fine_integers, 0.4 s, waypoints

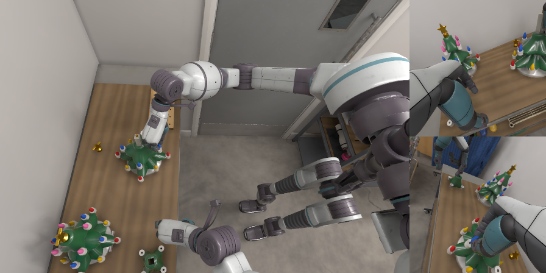R 666 -212 172, 0 0 -100, 57 82 0, 0, tips 21 43 154, 24 71 155, 9 56 79. L 621 84 155, -2 -24 -97, -100 9 0, 35, tips 21 -20 153, 21 -97 155, 8 -54 93. Base. Camera 614 178 995, -14 -44 -88, -99 12 10
66599,-21159,17204,9434,29950,-8,0,2074,4321,15359,2416,7100,15532,901,5573,7879,62104,8375,15535,19971,-21811,2418,3527,2144,-1969,15325,2114,-9674,15486,819,-5398,9263,0,0,0

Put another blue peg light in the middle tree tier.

66607,-21068,16274,9431,29948,-6,0,2223,5583,14959,2619,5824,15117,901,5575,7870,62112,8383,15524,19970,-21810,2417,3512,2155,-1934,15325,2105,-9663,15487,810,-5433,9207,1,-2,0
